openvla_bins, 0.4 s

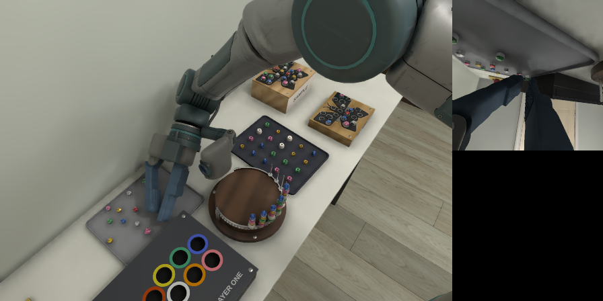R -122 121 582, -27 95 -12, 92 22 -32, 10. Base. Camera 565, 0 -63 -78

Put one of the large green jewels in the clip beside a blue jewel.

129 124 123 128 128 128 23 128 128 128
